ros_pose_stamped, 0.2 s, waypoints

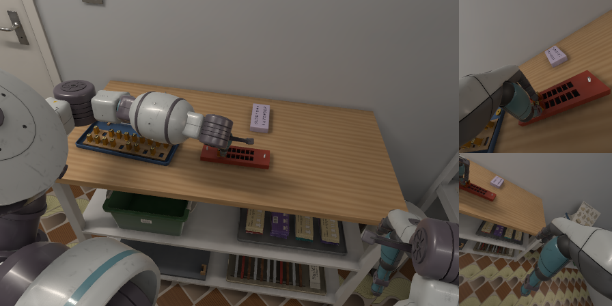R 469 -595 237, 0 0 -100, 100 0 0, 119, tips 21 -13 152, 30 130 154, 6 130 155. L 777 -82 59, 15 5 -99, -90 -42 -15, 5, tips 21 -41 153, 24 -77 154, 9 -56 78. Base. Camera 20 -418 831, 67 27 -69, 43 -90 6
right_pose: {position: {x: 0.4691, y: -0.5955, z: 0.2372}, orientation: {x: -0.707, y: -0.707, z: 0.000, w: 0.000}}
right_gripper: {position: 0.1190}
right_thumb: {thumb_x: 0.0213, thumb_y: -0.0135, thumb_z: 0.1519}
right_index: {index_x: 0.0299, index_y: 0.1296, index_z: 0.1536}
right_middle: {middle_x: 0.0057, middle_y: 0.1303, middle_z: 0.1545}
left_pose: {position: {x: 0.7770, y: -0.0820, z: 0.0587}, orientation: {x: -0.840, y: 0.536, z: -0.050, w: 0.059}}
left_gripper: {position: 0.0047}
left_thumb: {thumb_x: 0.0215, thumb_y: -0.0413, thumb_z: 0.1528}
left_index: {index_x: 0.0240, index_y: -0.0765, index_z: 0.1542}
left_middle: {middle_x: 0.0089, middle_y: -0.0563, middle_z: 0.0783}
base: {forward: 0.0000, left: 0.0000, turn_left: 0.000}

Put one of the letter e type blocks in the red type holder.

right_pose: {position: {x: 0.4691, y: -0.5956, z: 0.2373}, orientation: {x: -0.707, y: -0.707, z: 0.000, w: 0.000}}
right_thumb: {thumb_x: 0.0213, thumb_y: -0.0134, thumb_z: 0.1520}
left_pose: {position: {x: 0.7768, y: -0.0800, z: 0.0737}, orientation: {x: -0.840, y: 0.536, z: -0.049, w: 0.059}}
left_gripper: {position: 0.0038}
left_thumb: {thumb_x: 0.0216, thumb_y: -0.0416, thumb_z: 0.1528}
left_index: {index_x: 0.0239, index_y: -0.0765, index_z: 0.1539}
left_middle: {middle_x: 0.0089, middle_y: -0.0563, middle_z: 0.0782}
base: {forward: 0.0001, left: 0.0003, turn_left: 0.000}
